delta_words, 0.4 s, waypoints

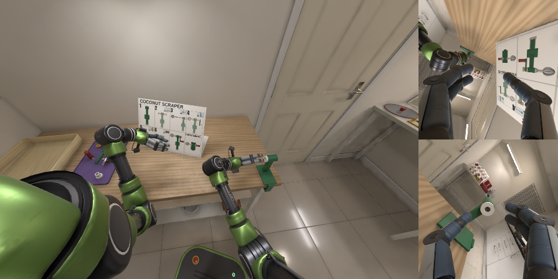R 235 563 407, 98 -6 17, 3 -88 -48, 59, tips 0 -38 145, 12 38 147, -12 37 147. L -221 520 472, 85 52 9, -30 33 90, 53, tips 0 36 145, 12 -34 146, -12 -34 146. Base. Head 16 46. Camera 1550, 0 72 69, 100 0 0

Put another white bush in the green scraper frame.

R left 69 up 35 tipnear 4 ccw 29 tipright 16 open 7t500496500i500503500m500504500 L left 135 down 23 near 17 tipnear 6 ccw 18 tipleft 17 close 1t500500500i500500500m500500500 B500500500 E500500
